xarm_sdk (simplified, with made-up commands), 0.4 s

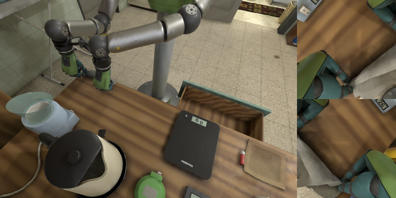R 553 -279 882, -50 1 -87, 86 7 -50, 0, tips 14 39 126, 17 53 126, 6 45 63, -10 43 56, -22 42 51. L 573 -132 879, -49 10 -87, -83 26 50, 0, tips 12 -39 125, 17 -52 126, 7 -45 62, -10 -43 56, -22 -42 51. Camera 911 172 1388, -53 -16 -83, -33 94 2
right.set_servo_cartesian([553.5, -279.2, 882.0, -150.1, -2.4, 93.3])
right.set_gripper_position(0)
right.move_thumb(14.5, 39.3, 126.2)
right.move_index(16.7, 52.6, 125.9)
right.move_middle(6.4, 45.1, 62.7)
right.move_ring(-10.4, 42.6, 55.9)
right.move_little(-22.0, 41.6, 50.7)
left.set_servo_cartesian([573.4, -132.0, 879.4, 150.3, -2.5, -106.1])
left.set_gripper_position(0)
left.move_thumb(12.0, -39.1, 125.1)
left.move_index(16.7, -52.1, 125.8)
left.move_middle(6.6, -45.2, 62.3)
left.move_ring(-9.9, -42.7, 56.0)
left.move_little(-21.6, -41.6, 50.9)

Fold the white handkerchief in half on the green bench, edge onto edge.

right.set_servo_cartesian([562.8, -279.5, 883.2, -150.3, -2.5, 93.4])
right.set_gripper_position(38)
right.move_thumb(15.3, 31.3, 124.2)
right.move_index(15.4, 62.6, 125.4)
right.move_middle(6.4, 43.9, 70.8)
right.move_ring(-10.3, 40.6, 63.4)
right.move_little(-21.0, 39.5, 57.5)
left.set_servo_cartesian([573.5, -132.0, 879.3, 150.2, -2.5, -106.1])
left.move_thumb(16.0, -53.9, 120.1)
left.move_index(19.1, -36.7, 120.5)
left.move_middle(6.5, -44.5, 62.9)
left.move_ring(-10.0, -43.0, 55.6)
left.move_little(-21.2, -41.7, 50.9)
